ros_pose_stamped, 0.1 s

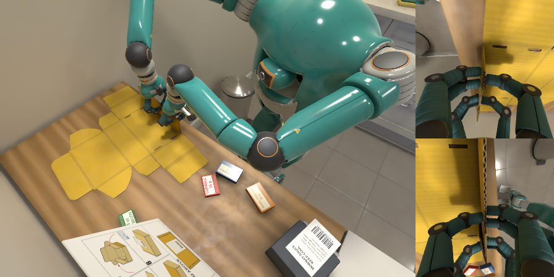R 448 -235 47, -14 5 -99, -98 -18 13, 0, tips 0 -10 128, 12 6 130, -12 5 129. L 445 -163 46, 9 -27 -96, 98 20 4, 5, tips 0 9 127, 12 -12 130, -12 -13 130. Base. Camera 645 347 655, -34 -49 -80, -83 56 1
right_pose: {position: {x: 0.4481, y: -0.2345, z: 0.0471}, orientation: {x: 0.765, y: -0.640, z: -0.068, w: 0.026}}
right_gripper: {position: 0.0000}
right_thumb: {thumb_x: 0.0000, thumb_y: -0.0097, thumb_z: 0.1278}
right_index: {index_x: 0.0115, index_y: 0.0059, index_z: 0.1295}
right_middle: {middle_x: -0.0115, middle_y: 0.0053, middle_z: 0.1295}
left_pose: {position: {x: 0.4453, y: -0.1631, z: 0.0456}, orientation: {x: 0.629, y: 0.764, z: -0.076, w: 0.121}}
left_gripper: {position: 0.0046}
left_thumb: {thumb_x: 0.0000, thumb_y: 0.0092, thumb_z: 0.1265}
left_index: {index_x: 0.0115, index_y: -0.0120, index_z: 0.1301}
left_middle: {middle_x: -0.0115, middle_y: -0.0128, middle_z: 0.1303}
base: {forward: 0.0000, left: 0.0000, turn_left: 0.000}

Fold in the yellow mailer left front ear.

right_pose: {position: {x: 0.4432, y: -0.2358, z: 0.0394}, orientation: {x: 0.767, y: -0.637, z: -0.071, w: 0.033}}
right_thumb: {thumb_x: 0.0000, thumb_y: 0.0057, thumb_z: 0.1181}
right_index: {index_x: 0.0115, index_y: -0.0076, index_z: 0.1220}
right_middle: {middle_x: -0.0115, middle_y: -0.0073, middle_z: 0.1219}
left_pose: {position: {x: 0.4480, y: -0.1635, z: 0.0444}, orientation: {x: 0.628, y: 0.765, z: -0.075, w: 0.121}}
left_gripper: {position: 0.0102}
left_thumb: {thumb_x: 0.0000, thumb_y: 0.0132, thumb_z: 0.1265}
left_index: {index_x: 0.0115, index_y: -0.0150, index_z: 0.1301}
left_middle: {middle_x: -0.0115, middle_y: -0.0158, middle_z: 0.1303}
base: {forward: 0.0001, left: -0.0001, turn_left: 0.000}
